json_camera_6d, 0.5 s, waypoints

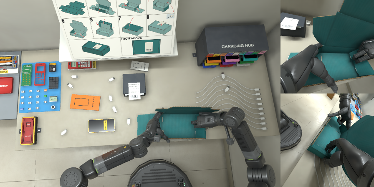R 325 163 1111, 13 22 97, -99 3 13, 27, tips 15 33 124, 24 75 125, 6 74 124, -10 42 58, -21 41 53. L 138 169 1105, 77 14 62, 13 92 -37, 96, tips 13 31 114, 23 -137 104, 4 -127 121, -9 -33 68, -20 -34 62. Base. Camera 1984, 0 -22 -98
{"right": {"position": [0.325, 0.163, 1.111], "rotation": [0.002, 0.975, -0.221, -0.991, 0.031, 0.130], "gripper": 0.027, "thumb": [0.015, 0.033, 0.124], "index": [0.024, 0.075, 0.125], "middle": [0.006, 0.074, 0.124], "ring": [-0.010, 0.042, 0.058], "little": [-0.021, 0.041, 0.053]}, "left": {"position": [0.138, 0.169, 1.105], "rotation": [0.625, -0.368, -0.689, 0.129, 0.918, -0.374], "gripper": 0.096, "thumb": [0.013, 0.031, 0.114], "index": [0.023, -0.137, 0.104], "middle": [0.004, -0.127, 0.121], "ring": [-0.009, -0.033, 0.068], "little": [-0.020, -0.034, 0.062]}, "base": [0.000, 0.000, 0.000]}

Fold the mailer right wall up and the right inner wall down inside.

{"right": {"position": [0.324, 0.166, 1.124], "rotation": [0.002, 0.976, -0.216, -1.000, -0.001, -0.012], "gripper": 0.017, "thumb": [0.014, 0.035, 0.123], "index": [0.024, 0.078, 0.125], "middle": [0.006, 0.078, 0.125], "ring": [-0.010, 0.041, 0.060], "little": [-0.021, 0.041, 0.055]}, "left": {"position": [0.141, 0.171, 1.105], "rotation": [0.627, -0.363, -0.690, 0.117, 0.919, -0.376], "gripper": 0.096, "thumb": [0.010, 0.028, 0.115], "index": [0.025, -0.137, 0.104], "middle": [0.005, -0.119, 0.125], "ring": [-0.010, -0.033, 0.066], "little": [-0.019, -0.035, 0.060]}, "base": [0.000, 0.000, 0.000]}
